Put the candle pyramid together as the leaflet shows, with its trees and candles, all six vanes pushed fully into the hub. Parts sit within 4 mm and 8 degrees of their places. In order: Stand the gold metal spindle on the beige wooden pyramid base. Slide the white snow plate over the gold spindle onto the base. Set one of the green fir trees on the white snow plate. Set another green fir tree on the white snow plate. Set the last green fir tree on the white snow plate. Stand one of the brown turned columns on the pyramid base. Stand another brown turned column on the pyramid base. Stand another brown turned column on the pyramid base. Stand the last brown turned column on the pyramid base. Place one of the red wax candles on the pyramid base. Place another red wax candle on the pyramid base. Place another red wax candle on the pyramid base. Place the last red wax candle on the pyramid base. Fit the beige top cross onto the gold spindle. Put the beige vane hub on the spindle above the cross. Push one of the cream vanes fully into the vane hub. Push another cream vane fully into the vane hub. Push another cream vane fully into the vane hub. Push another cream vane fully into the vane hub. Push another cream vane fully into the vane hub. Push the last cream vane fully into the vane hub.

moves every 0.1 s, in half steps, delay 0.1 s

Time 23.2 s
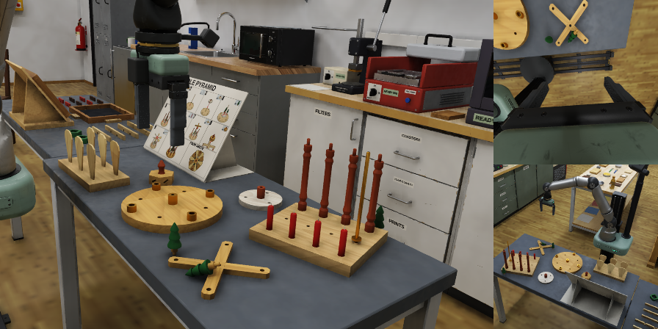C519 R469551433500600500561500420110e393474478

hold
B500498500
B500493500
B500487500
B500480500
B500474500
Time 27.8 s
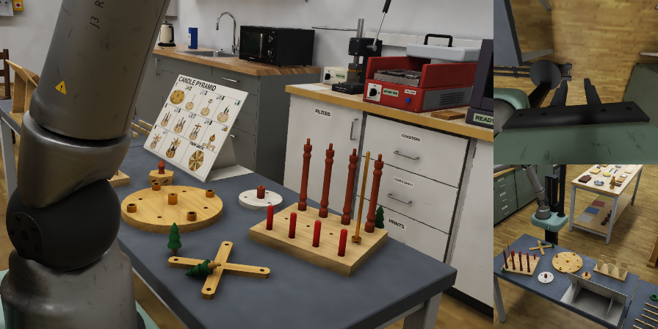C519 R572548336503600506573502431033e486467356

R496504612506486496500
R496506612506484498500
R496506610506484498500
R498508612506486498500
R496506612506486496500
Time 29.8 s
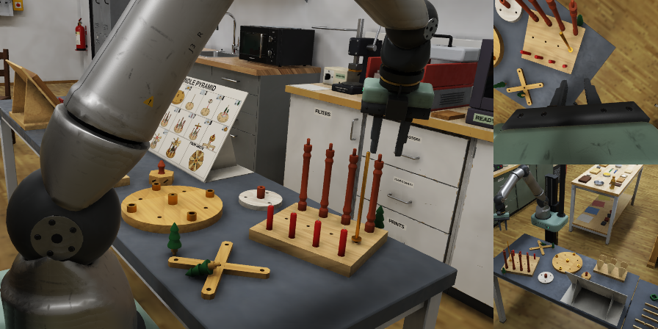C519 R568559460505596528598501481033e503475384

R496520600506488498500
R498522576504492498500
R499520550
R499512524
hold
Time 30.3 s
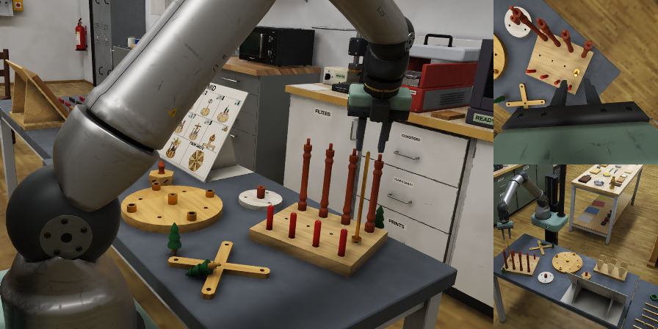C519 R567564478504595530599500486033e509482393

hold
hold
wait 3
R502500498
hold
hold
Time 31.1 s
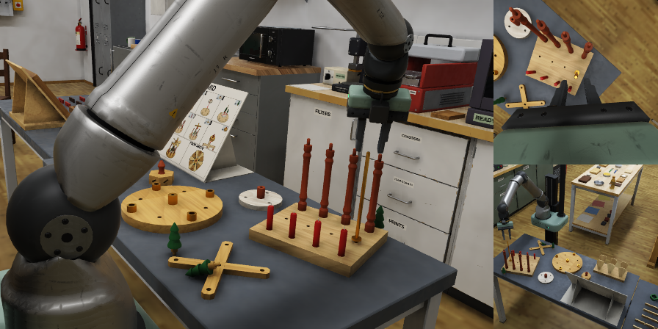C519 R567564478504595530599500486033e510482393

hold
R500516506
R503532512
R505544516
R505544516500498500500
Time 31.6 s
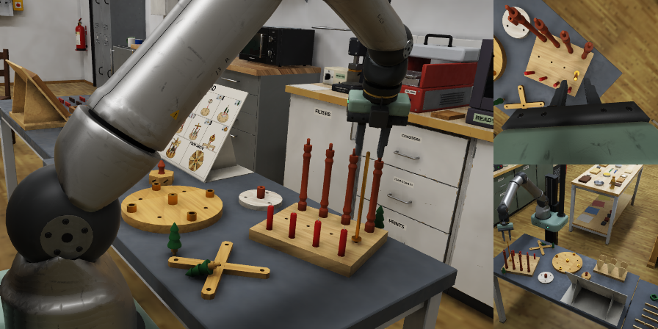C519 R568569479504595530599500486033e512485395

R503542514
R501534512
R500518506
hold
hold
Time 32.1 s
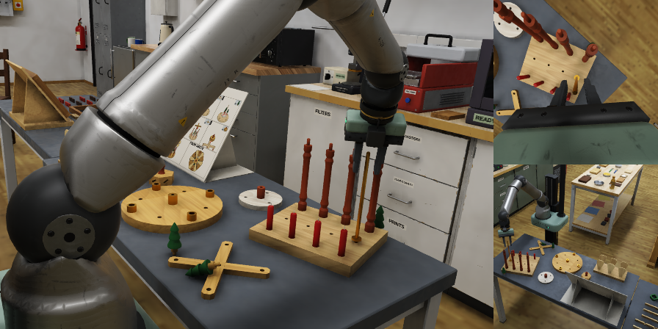C519 R568577482504595530599500487033e515488398

R500500500500500500468
hold
hold
hold
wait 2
R500482500
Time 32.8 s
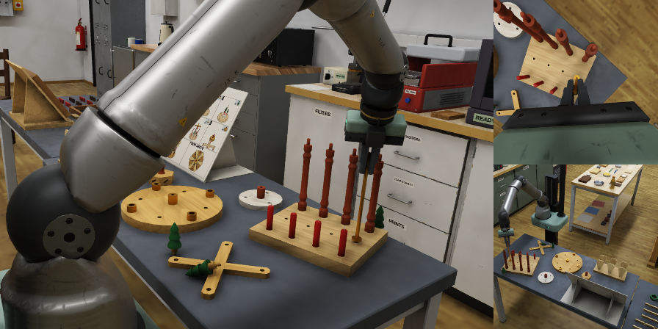C519 R568577482504595530599500487007e515488398

R498464500
R488458505
R475462511
R445468523
R420474530
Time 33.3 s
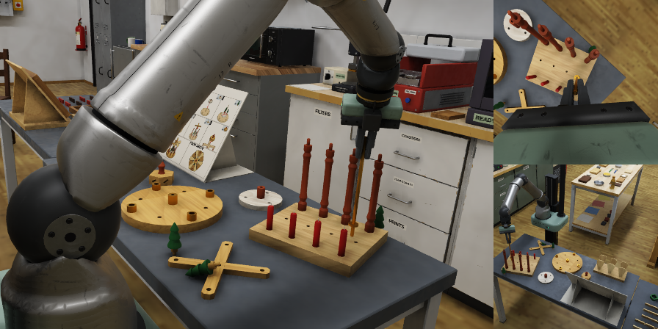C519 R562568485504595530599500487007e509483398

R408478535
R406482537
R404484539
R402486539
R402488539
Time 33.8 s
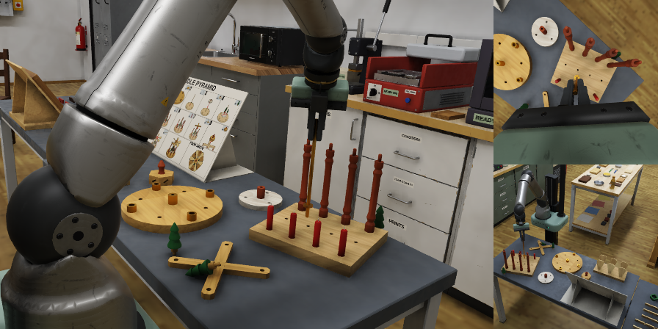C519 R539563494504595530599500487007e499478400

R402490539
R404492539
R404492537
R402492537
R402494539
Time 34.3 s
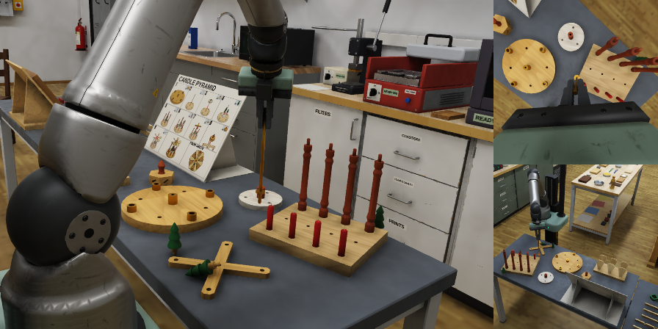C519 R509561506504595530599500487007e486474406

R402496539
R404496539
R402496539
R402500539
R402504539
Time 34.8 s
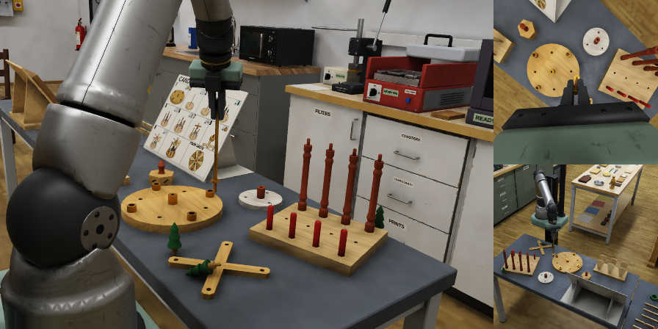C519 R482560517504595530599500487007e477476413

R404506537
R414510535
R426516530
R453520519
R480518507
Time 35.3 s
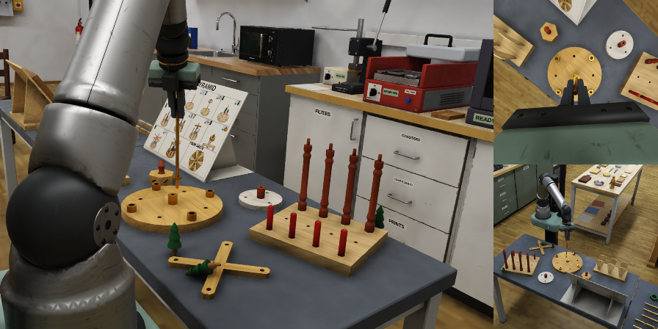C519 R461564525504595530599500487007e469480422

R498512500
R500504500
hold
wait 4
R498504500
R496506500
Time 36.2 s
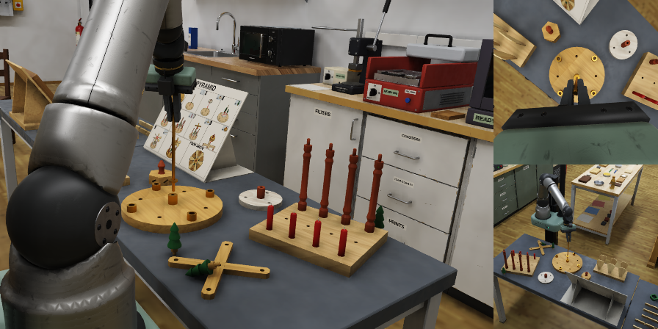C519 R461565525504595530599500487007e469480423

R498508500
R498510500
R500512500
R500512500
R500516500
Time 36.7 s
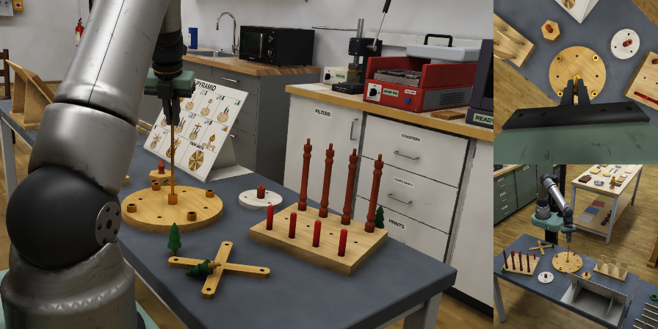C519 R460568526504595530599500487007e469481423

R500522500
R500524500
R500522500
hold
R500504498
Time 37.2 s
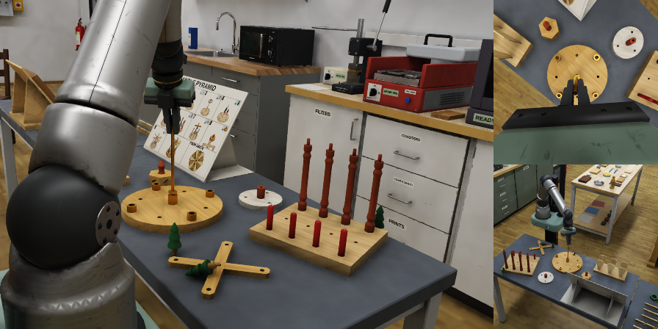C519 R460573526504595530599500487007e469482425

hold
R500502500500500500500
hold
hold
R500504500500500500519
hold
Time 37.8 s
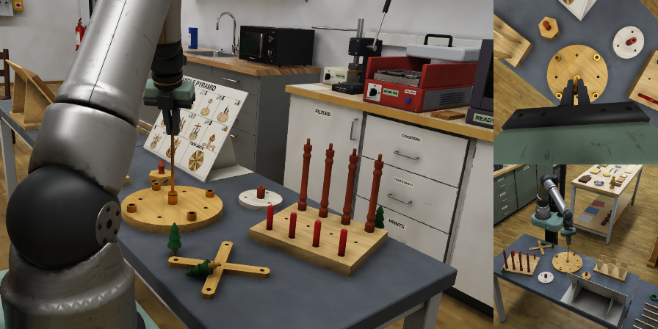C519 R460574525504595531599500487027e469482425

hold
R500498500
hold
hold
hold
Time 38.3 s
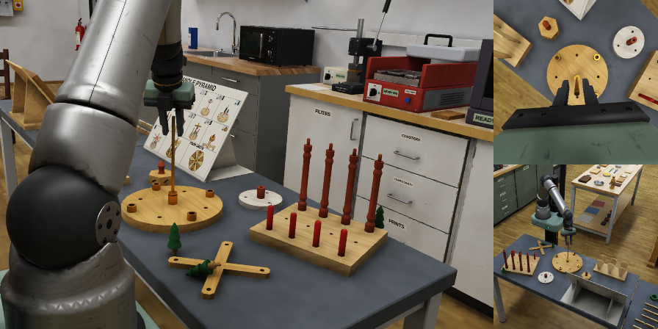C519 R460574525504595531599500487026e469482425

hold
hold
R500478492
R499454486e505482474
R501436480
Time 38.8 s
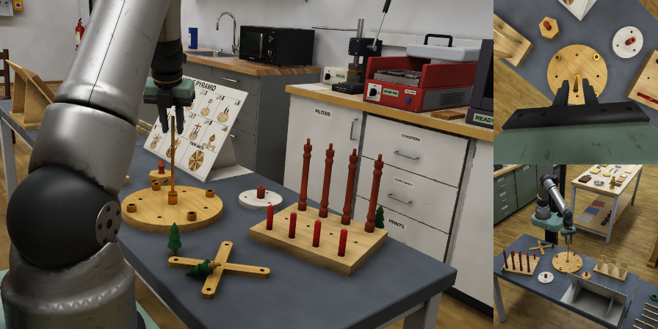C519 R460569524504595531599500487026e469480422

R509434479
R533452488504496500500
R562482501508494500500
R585514515512492499500
R593534523514490501520
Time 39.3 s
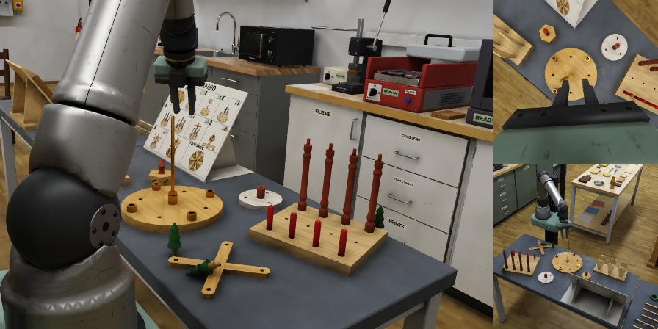C519 R472560523503593536600500491026e474476416

R596548525514490501500
R594556527514490499500
R586560529514490499500
R582564532514492501500
R580570532514492501500
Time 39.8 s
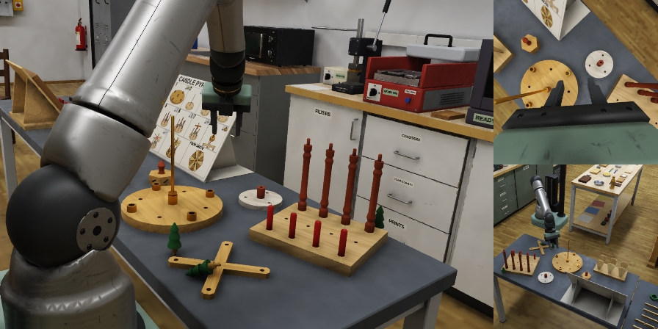C519 R497576530498588548600501501046e491486421

R574574534514490499500
R566578534514490499500
R560582535514490499500
R550586535514492499500
R536586536512492501500
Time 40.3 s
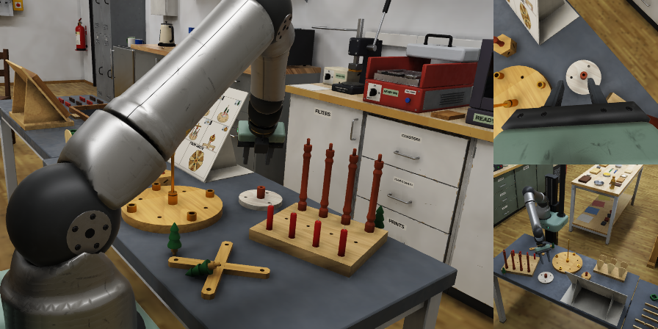C519 R514598540494581558599500510046e509505427

R520572527508494500500
R507550518504498500500
R499524510
hold
hold
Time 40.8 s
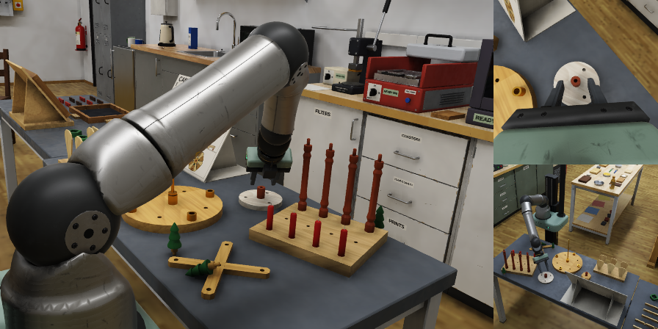C519 R517609544492579561599500512046e514516431

hold
hold
R500514502
R498526506
R499536510
R499534512
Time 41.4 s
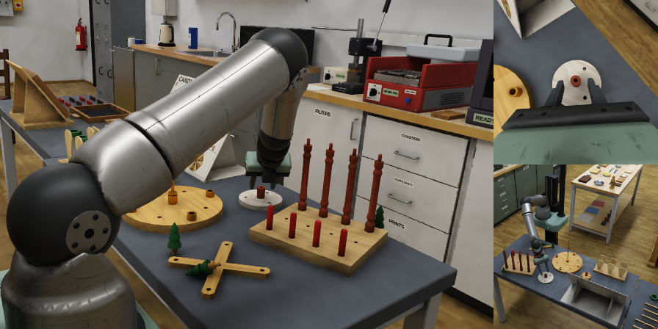C519 R517614545492579561599500513046e514520433

R499532514
R499522514
R498512508
R500504502
hold
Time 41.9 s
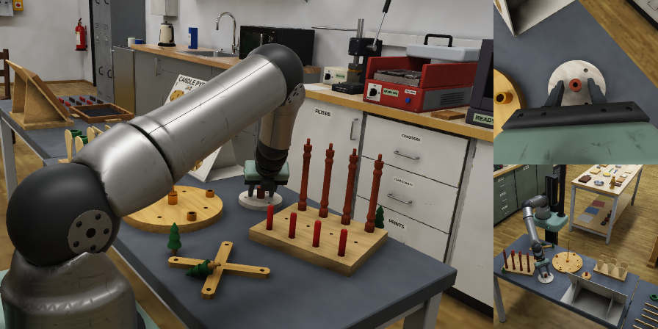C519 R516619548492579561599500512046e513524436

R500500500500500498460
R500500500500500498460
R500500500500500500466
hold
hold
hold
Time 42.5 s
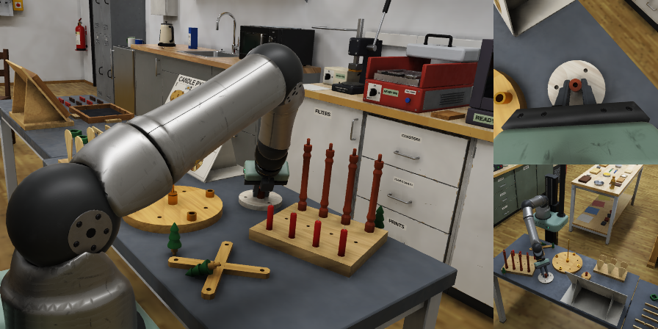C519 R516619548493579561599500512021e513524436

R500480500
R498456498
R492428496
R486414495
R477404491
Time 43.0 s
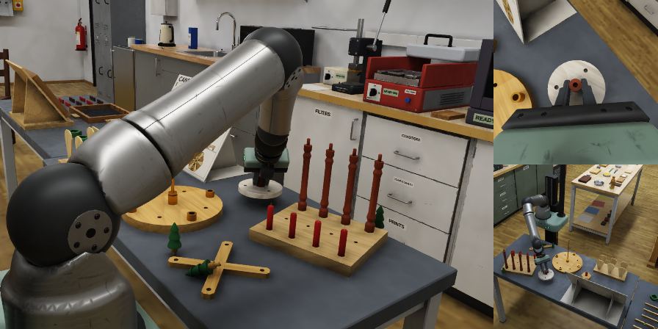C519 R515605547493579561599500512021e511515433

R471404490
R463406486500496500500
R455410484500490500500
R449412481500484500500
R443416479500480502500
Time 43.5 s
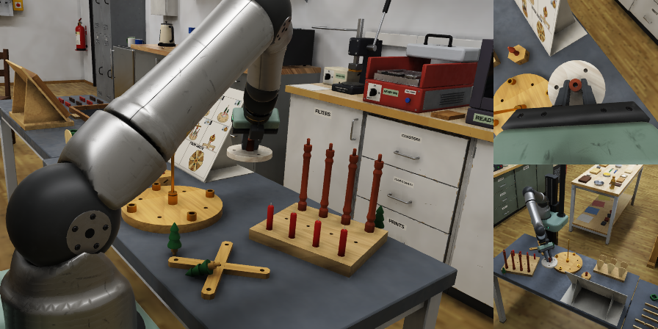C519 R504580543489579560598499519021e505498424

R439422475500478502500e502468464
R434424474500476500500e500470466
R428428472500476500500
R424434472500476500500
R422440470500476500500
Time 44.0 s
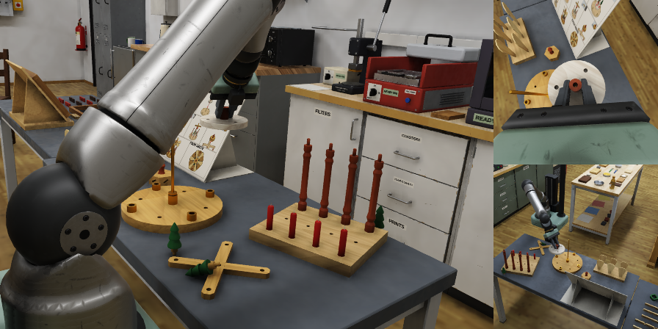C519 R485560536476579557592499540021e503489415

R418444466500476502500
R414454465500476502500
R414468467500476500500
R426494470498480500500
R445516477500486500500
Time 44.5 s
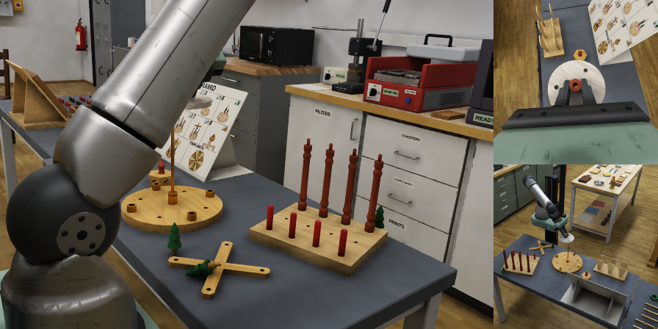C519 R463550527465579550581500558021e500484410

R469526488
R490524497
R500514500
hold
hold
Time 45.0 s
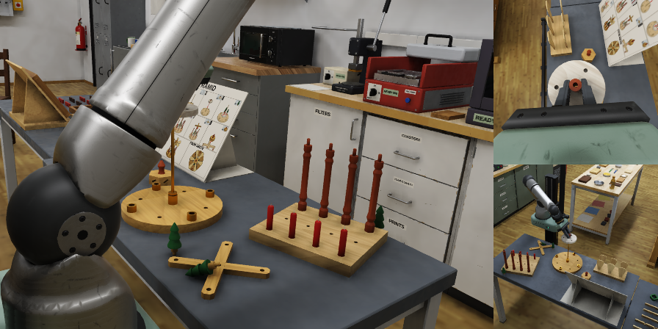C519 R459555525463579549580500561021e500484411

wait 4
R500504500
R498506502
R498508502498500500500
R500508500
R500508498
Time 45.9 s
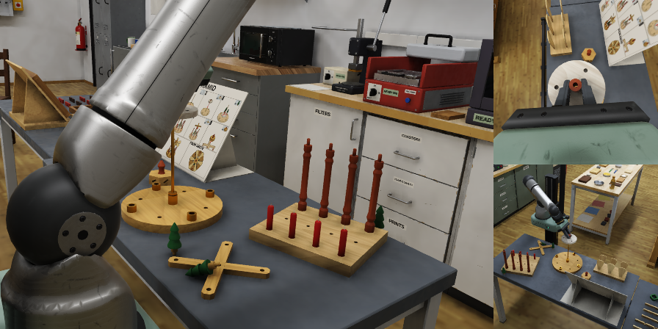C519 R459556525463579549580500560021e500485412

R500510500
R500512500
R500512500
hold
hold
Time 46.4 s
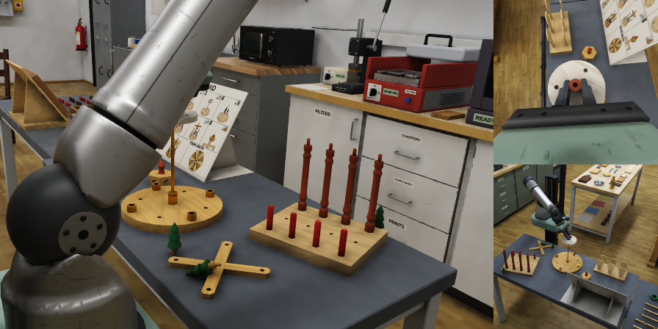C519 R459559525463579549580500560021e500485413

hold
R502516500
R502532500
R500544500
R500548500
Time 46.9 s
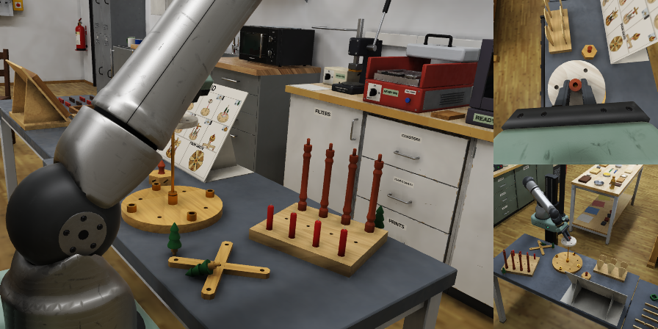C519 R459563525463579549580500560021e501486414

R500552500
R500556500
R500558498
R500558500
R500556500
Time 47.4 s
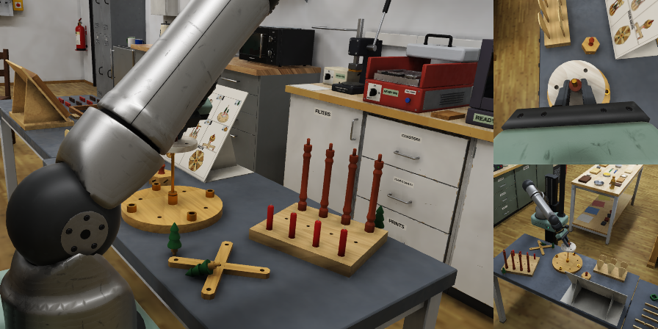C519 R459579525463579549580500560021e504493420

R500556500
R500556498
R500558498
R500556500
R502552500
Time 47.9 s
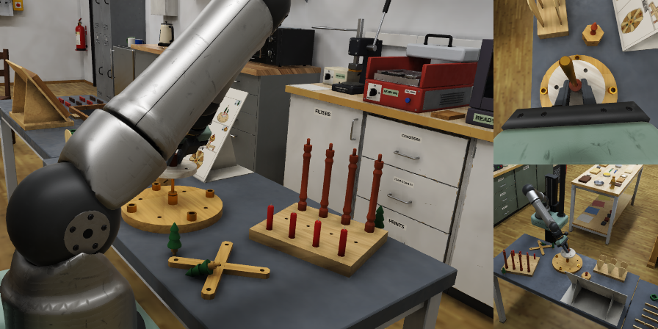C519 R459595525463579549580500560021e506500426

R500538500
R500524500
R500518500
R500518500
R500516498
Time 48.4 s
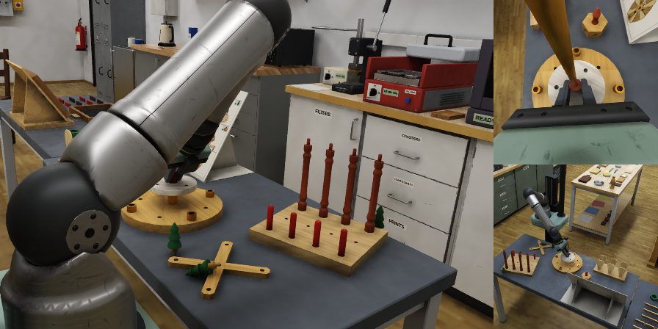C519 R459604525463579549580500560021e506504429

R500514498
R500510500
hold
hold
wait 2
R500502500500500500519
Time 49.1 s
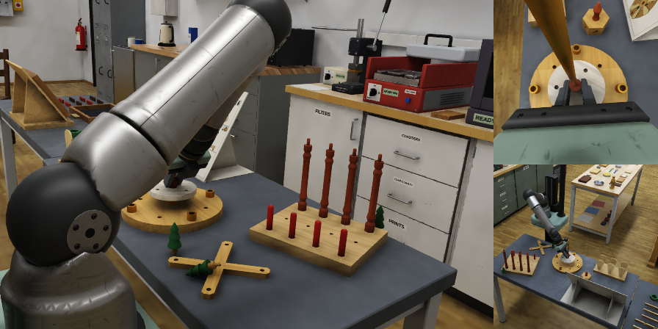C519 R459606525463579549580500560021e506505429

hold
hold
hold
hold
hold
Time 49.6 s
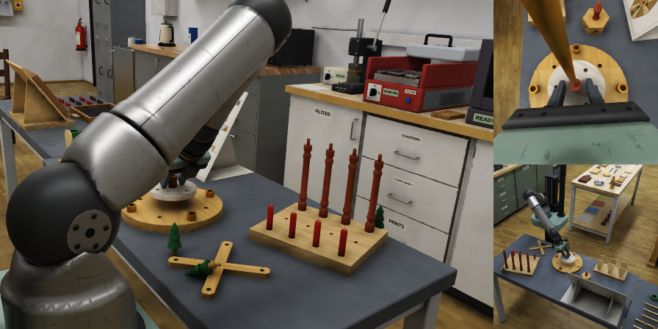C519 R459606525463579549580500560040e506505429

hold
R509484489
R519464477
R534448462
R545442451500500500489
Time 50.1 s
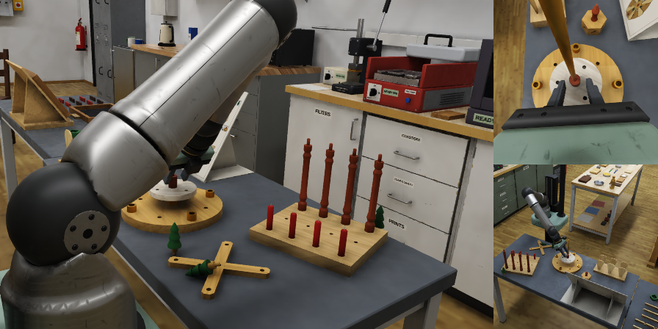C519 R463600521463579549580500560040e509500423

R561446443
R571458440502502502500
R581468441
R585472443502502502500
R587478447502504502500
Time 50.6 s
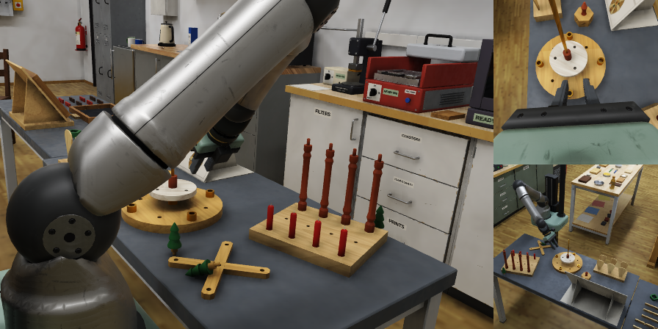C519 R483588505464578551581499559029e521495399

R591484449502504502500
R594486453502504502500
R596488455502504502500
R598490461502502502500
R600494464502502502500
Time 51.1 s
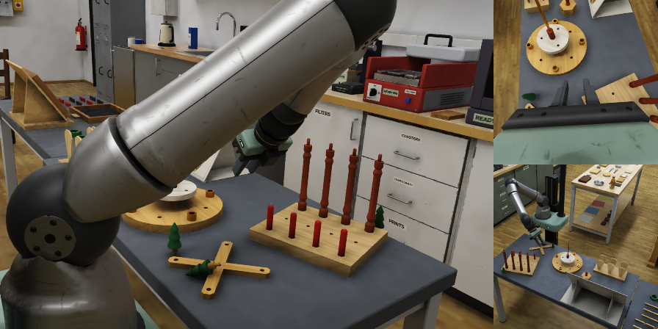C519 R506584493464576554583499556029e530498382

R600498466502504502500
R601498470502504502500
R603500476502504502500e530546462
R605502480502504502500e529548472
R605506484
